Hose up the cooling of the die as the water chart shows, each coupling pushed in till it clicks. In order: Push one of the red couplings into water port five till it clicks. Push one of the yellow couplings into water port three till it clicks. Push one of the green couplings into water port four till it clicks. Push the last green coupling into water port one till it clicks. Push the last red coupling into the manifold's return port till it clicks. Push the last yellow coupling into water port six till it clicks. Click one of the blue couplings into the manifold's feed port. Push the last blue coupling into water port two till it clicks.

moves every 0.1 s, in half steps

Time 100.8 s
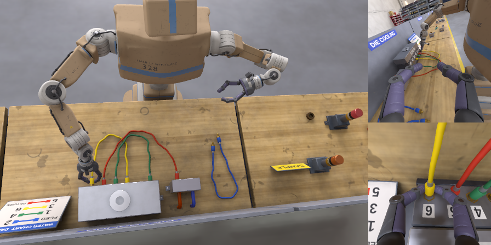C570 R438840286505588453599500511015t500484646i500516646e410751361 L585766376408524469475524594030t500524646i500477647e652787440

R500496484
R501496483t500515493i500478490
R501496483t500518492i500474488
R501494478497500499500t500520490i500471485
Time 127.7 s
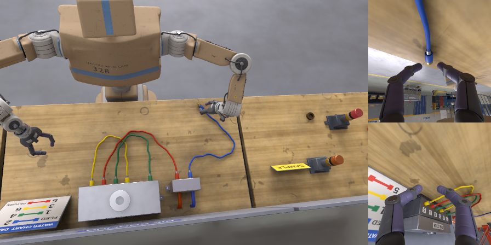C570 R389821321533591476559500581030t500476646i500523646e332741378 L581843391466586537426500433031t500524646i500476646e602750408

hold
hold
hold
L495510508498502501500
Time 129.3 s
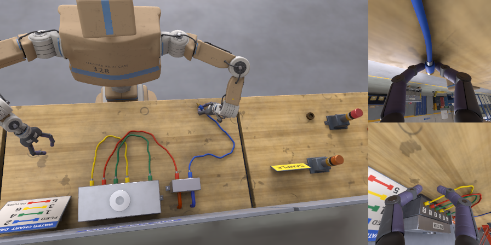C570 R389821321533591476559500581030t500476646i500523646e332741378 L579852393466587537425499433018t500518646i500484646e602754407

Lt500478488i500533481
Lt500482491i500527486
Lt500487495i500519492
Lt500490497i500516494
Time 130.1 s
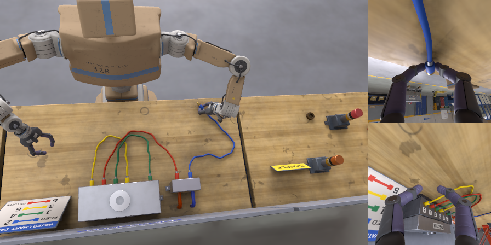C570 R389821321533591476559500581030t500476646i500523646e332741378 L579848392466587537425499433015t500517645i500485645e602754408

L472424477500492496500
L453414460499480491500t500486494i500520491
L439422448499464482500t500483493i500524489
L430442441497448476500t500481491i500527486
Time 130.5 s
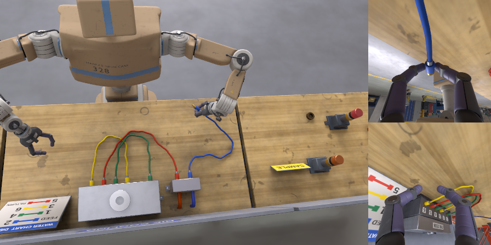C570 R389821321533591476559500581030t500476646i500523646e332741378 L569832382470591529440505420014t500517645i500485645e602748410

L428458438497440476500t500478490i500531483
L426468434496434477500t500476488i500534480
L427478436493434481500t500475487i500536478
L427482436491432485500e477478453
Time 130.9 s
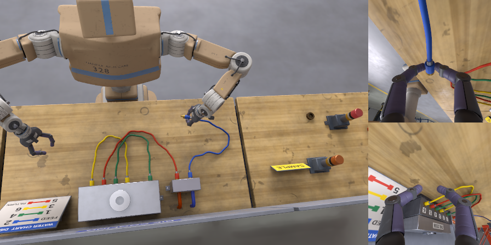C570 R389821321533591476559500581030t500476646i500523646e332741378 L553827367476596511486508401014t500516645i500486645e600745403

L426484434490430487500
L427488436489432490500
L426494434488430491500
L425496433487430494500
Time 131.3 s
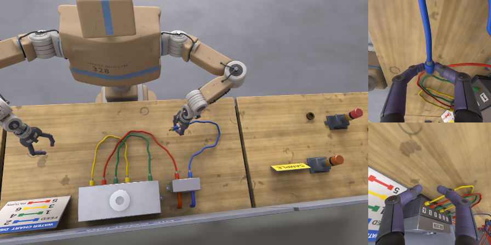C570 R389821321533591476559500581030t500476646i500523646e332741378 L537825352483598493537499407014t500516645i500485645e592741389

L426496434486432499500
L426498434484430500500
L429500435483432503500
L431502434481432507500e417498438
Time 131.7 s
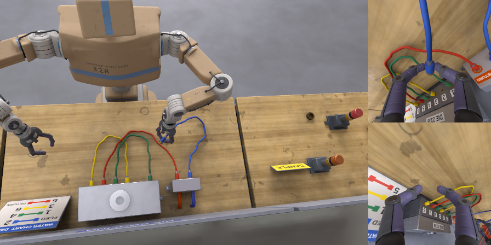C570 R389821321533591476559500581030t500476646i500523646e332741378 L521825336491596474578491438014t500516645i500485645e576740373

L431504434478432511500
L431506431477432512500
L432510429476436514500
L433516426477438516500
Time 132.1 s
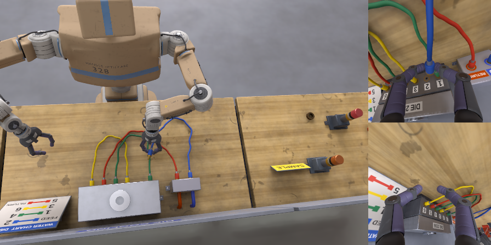C570 R389821321533591476559500581030t500476646i500523646e332741379 L505828319499590457598493484014t500516645i500485645e556742362

L437522426480450517500
L442530423484464512500
L456536430490478506500
L475538445
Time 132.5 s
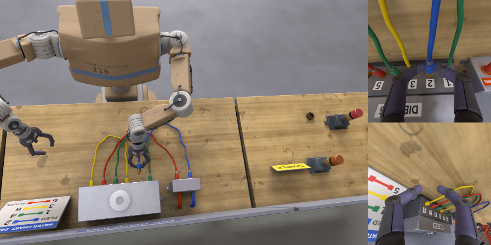C570 R389821321533591476559500581030t500476646i500523646e332741378 L492835303504586449600500508014t500516645i500485645e537751357

L491530466497498502500
L501520483
hold
L505500501t500481491i500529485
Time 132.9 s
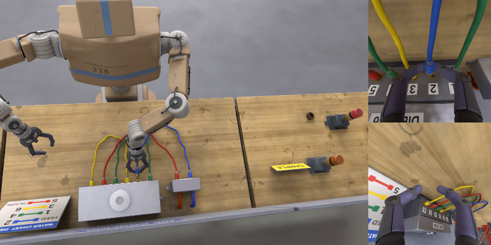C570 R389821321533591476559500581030t500476646i500523646e332741378 L492839299504585448600501508014t500516645i500485645e533755357

Lt500487495i500521491
Lt500491497i500516494
Lt500490496
hold
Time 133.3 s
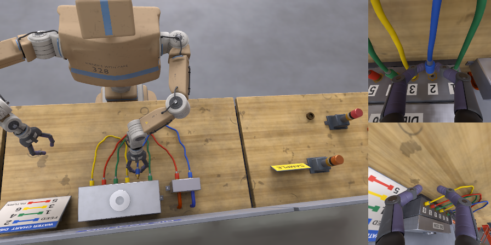C570 R389821321533591476559500581030t500476646i500523646e332741379 L492839299504585448600501508015t500517645i500485646e534755357

L505496504
L506496503
hold
hold
L502498503
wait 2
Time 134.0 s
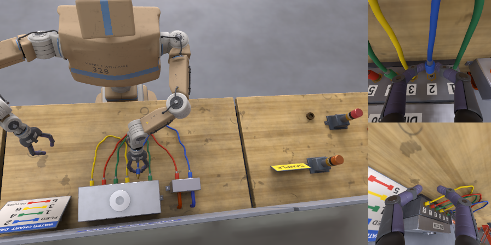C570 R389821321533591476559500581030t500476646i500523646e332741379 L492839299504585448600500508015t500517645i500485646e534755357

hold
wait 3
L504496495503498501500
L505498488505498501500
L505498488505498501500
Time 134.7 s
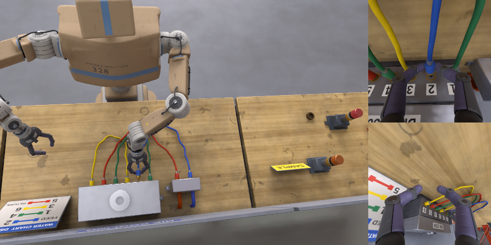C570 R389821321533591476559500581030t500476646i500523646e332741379 L493839297504587450600501509015t500517645i500485646e533756357

L505498488504496500500
L504496491
L503496494
L505498492500500500500
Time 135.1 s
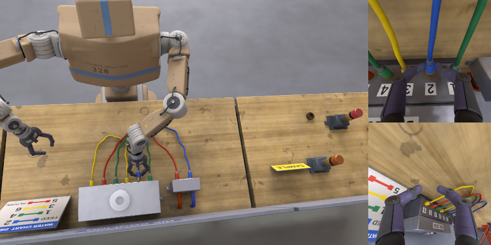C570 R389821321533591476559500581030t500476646i500523646e332741379 L493839295505588452599500510015t500517645i500485646e531756357

L503498494
L502496492
L502496492
L504496491
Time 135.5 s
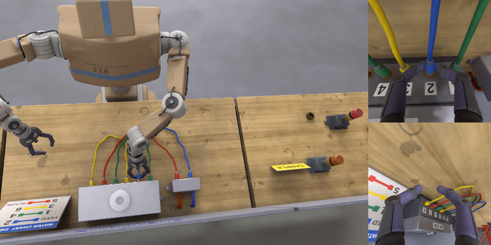C570 R389821321533591476559500581030t500476646i500523646e332741379 L493840293505588452599500510015t500517645i500485646e530756357

L503496489
L504496486t500488495i500518492
L506496483t500485494i500522490
L505496481t500482492i500526487
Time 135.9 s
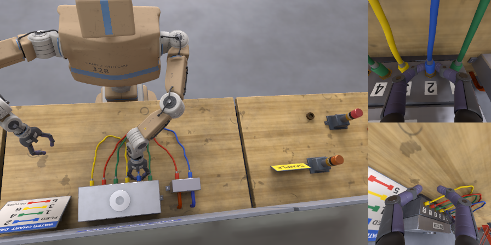C570 R389821321533591476559500581030t500476646i500523646e332741378 L494840290505588453599500510015t500517645i500486645e528757357

L506496478t500480490i500529484
Lt500477488i500532482
Lt500475487i500536479
hold
hold
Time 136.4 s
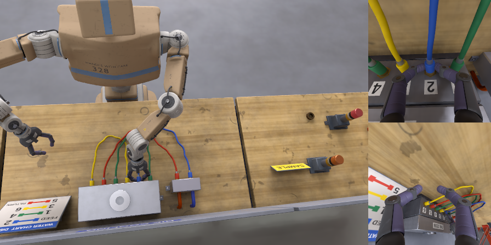C570 R389821321533591476559500581030t500476646i500523646e332741378 L494840289505588453599500510014t500516645i500486645e526757357

L503496498
L503496501
L503496505
L502496508
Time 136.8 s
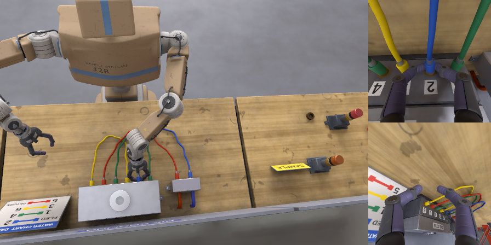C570 R389821321533591476559500581030t500476646i500523646e332741378 L494840289505588452599500510014t500516645i500486645e527757357

hold
Lt500481491i500529485
Lt500487495i500521491
Li500520491
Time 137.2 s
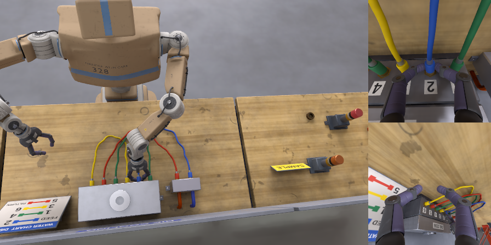C570 R389821321533591476559500581030t500476646i500523646e331741379 L494840289505588452599500510015t500517645i500485645e528757357

Lt500489496i500517493
Lt500496498i500506498
Lt500501500i500499500
Lt500503500i500497500
Lt500504500i500496500
hold
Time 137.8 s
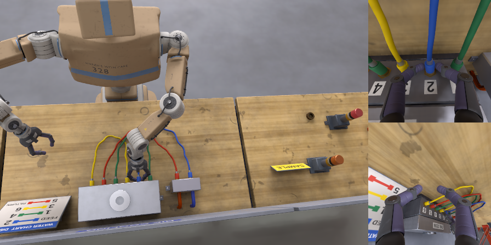C570 R389821321533591476559500581030t500476646i500523646e332741379 L494840289505588452599500510022t500521645i500482646e528757357

Lt500501500i500497500
Lt500501500i500497500
Lt500502501i500497501
Li500497501
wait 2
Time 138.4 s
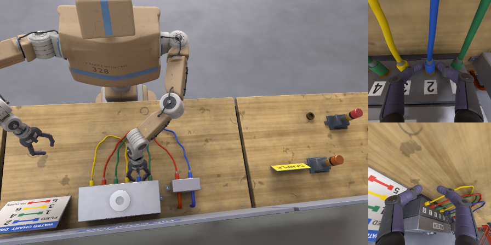C570 R389821321533591476559500581030t500476646i500523646e332741379 L494840289505588452599500510029t500524646i500477647e528757357

L502474511t500511500i500488500e497478499
L501452521t500512500i500487500
L499440542t500510500
L497436565
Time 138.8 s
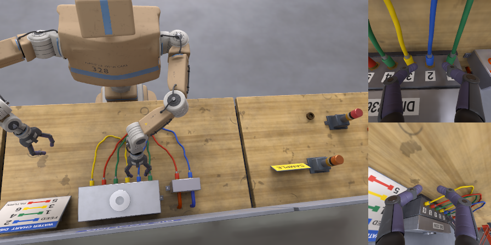C570 R389821321533591476559500581030t500476646i500523646e332740378 L493830296505587452599500510053t500535646i500466647e531750357

L496432579
L493434583e512436509
L494432580e498416515
L495430575e491406524
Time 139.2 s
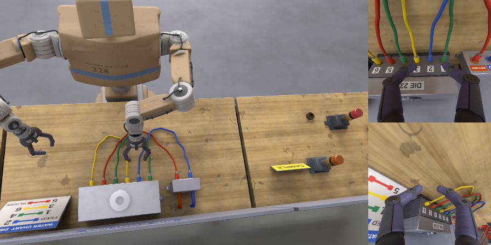C570 R389821321533591476559500581030t500476646i500523646e332741379 L491815312504587451599501510054t500535646i500464647e536736359

L497434562e487410529
L500446551e487424529
L499464533e490450522
L500480519e492472514
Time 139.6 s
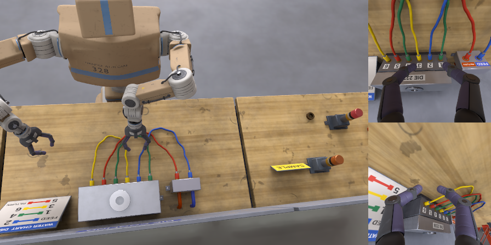C570 R389821321533591476559500581030t500476646i500523646e332741378 L491806321505587451599500510054t500535646i500464647e534720365

L501490509e496490505
Le498498501
hold
hold
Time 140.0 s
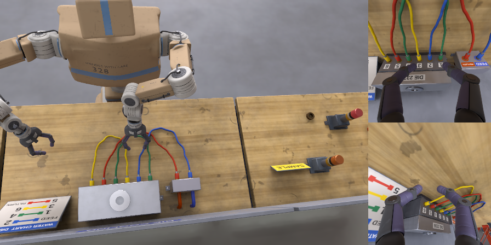C570 R389821321533591476559500581030t500476646i500523646e332741378 L491805322505588452599500510054t500535646i500464647e533718366

hold
hold
hold
hold
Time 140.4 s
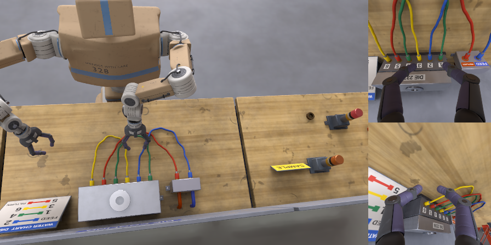C570 R389821321533591476559500581030t500476646i500523646e332741378 L491805322505588452599500510054t500535646i500464647e533718366

hold
hold
hold
hold
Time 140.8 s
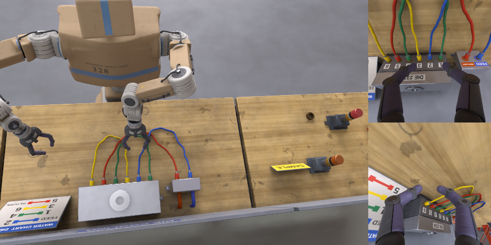C570 R389821321533591476559500581030t500476646i500523646e332741378 L491805322505588452599500510054t500535646i500464647e533718366

done
